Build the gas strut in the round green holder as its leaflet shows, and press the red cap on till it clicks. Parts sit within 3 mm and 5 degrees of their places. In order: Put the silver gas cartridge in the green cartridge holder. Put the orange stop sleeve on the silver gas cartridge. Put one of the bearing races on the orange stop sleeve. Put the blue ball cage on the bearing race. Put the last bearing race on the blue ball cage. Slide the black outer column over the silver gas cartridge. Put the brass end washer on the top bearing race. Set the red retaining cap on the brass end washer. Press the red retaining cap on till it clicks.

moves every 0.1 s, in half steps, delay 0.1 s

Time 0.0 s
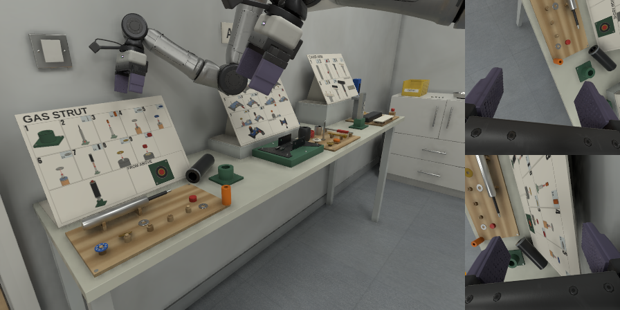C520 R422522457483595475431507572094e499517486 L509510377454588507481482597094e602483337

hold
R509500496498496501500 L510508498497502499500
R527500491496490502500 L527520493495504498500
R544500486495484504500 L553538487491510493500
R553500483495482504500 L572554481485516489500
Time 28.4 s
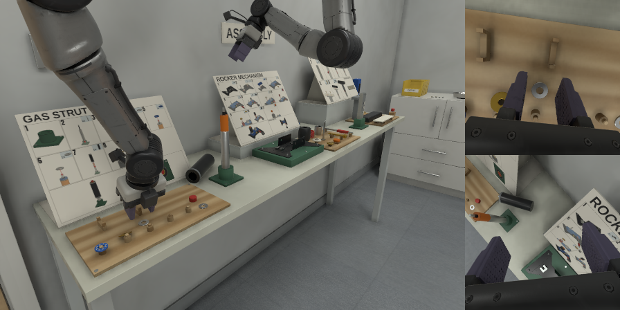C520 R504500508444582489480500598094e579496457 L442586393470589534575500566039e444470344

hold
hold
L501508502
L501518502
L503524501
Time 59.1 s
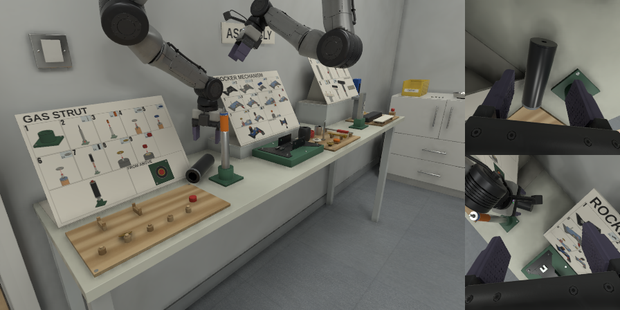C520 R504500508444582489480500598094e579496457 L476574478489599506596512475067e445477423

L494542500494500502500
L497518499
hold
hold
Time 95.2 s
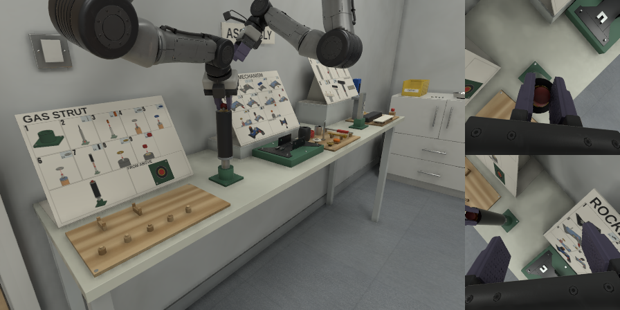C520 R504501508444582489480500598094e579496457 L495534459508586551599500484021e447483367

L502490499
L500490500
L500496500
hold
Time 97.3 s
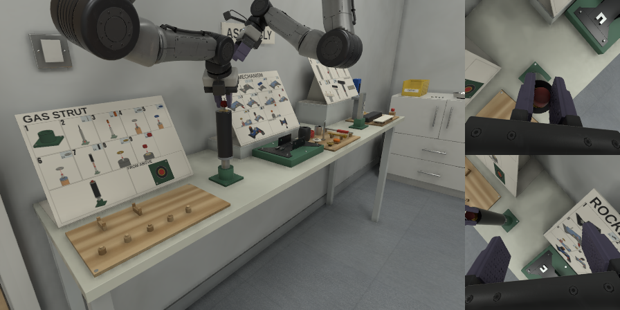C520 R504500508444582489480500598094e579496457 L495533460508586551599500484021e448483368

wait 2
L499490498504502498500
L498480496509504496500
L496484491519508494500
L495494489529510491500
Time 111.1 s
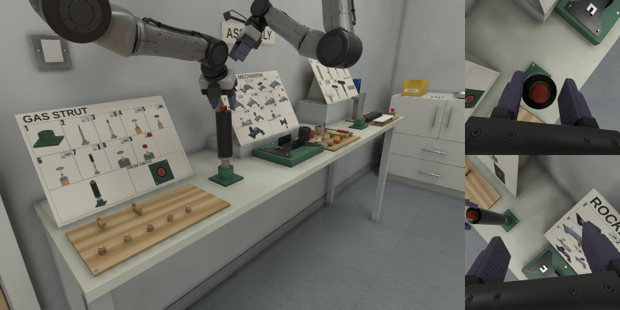C520 R504500508444582489480500598094e579496457 L495534457516584552595500470047e436476372

L492470480
L487450462
L483438448
L482432440
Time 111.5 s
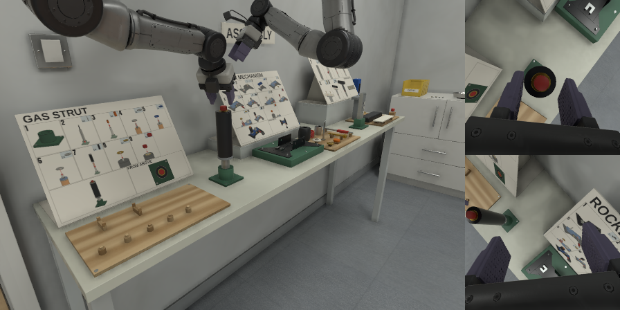C520 R504500508444582489480500598094e579496457 L493526452516584552595500470047e432471366

L483434442
L487450458
L492472475
L496490491
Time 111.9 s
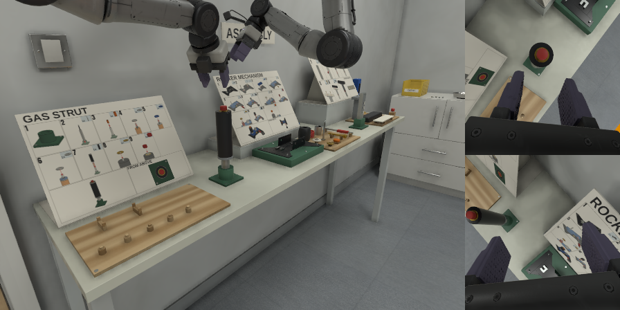C520 R504500508444582489480500598094e579496457 L490514441516584552595500470047e428463356

hold
L500500500
hold
hold
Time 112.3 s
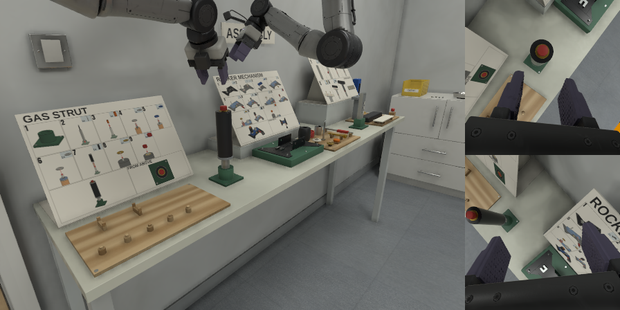C520 R504500508444582489480500598094e579496457 L489514441516584552595500470047e428462356

hold
hold
hold
hold
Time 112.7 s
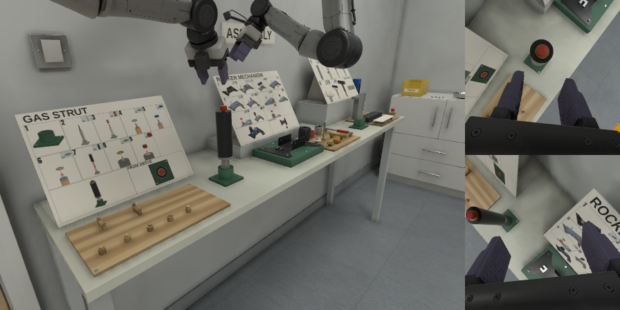C520 R504500508444582489480500598094e579496457 L489514441516584552595500470047e428462356

hold
hold
hold
hold
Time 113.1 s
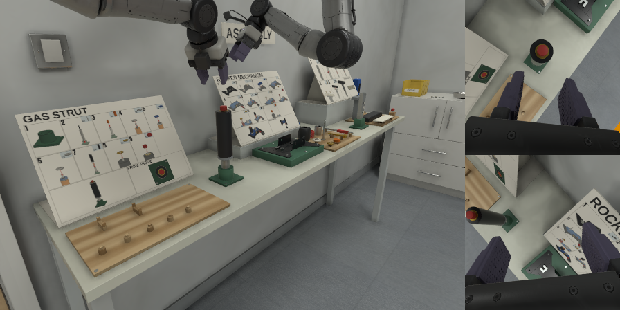C520 R504500508444582489480500598094e579496457 L489514441516584552595500470047e428462356

done
